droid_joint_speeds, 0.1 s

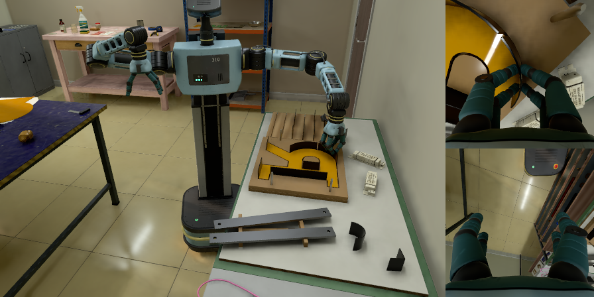R joints 129 73 -95 124 -61 110 146, 337 -269 326, 0 0 -100, 0 100 0, 112, tips 19 -66 131, 19 66 131, -19 66 131, -19 -66 131. L joints 89 75 -102 79 -88 77 111, 465 504 70, 0 0 -100, -30 95 0, 0, tips 18 7 131, 19 -7 130, -19 -6 131, -19 8 131. Torso joints 698. Base. Camera 1653 -3 794, -86 3 -50, 6 100 -3

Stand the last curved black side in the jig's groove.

[0.00, 0.00, 0.00, 0.00, 0.00, 0.00, 0.00, 0.00, 0.000, 0.000, 0.000, 0.000, 0.000, 0.000, 0.000, 0.000, 0.000, 0.000, 0.000, 0.000, 0.00, 0.00, 0.00, 0.00, 0.00, 0.00, 0.00, 1.00, 0.000, 0.040, 0.010, 0.000, -0.060, 0.020, 0.000, -0.071, 0.020, 0.000, 0.071, 0.020, 0.000, 0.000, 0.000, 0.00]
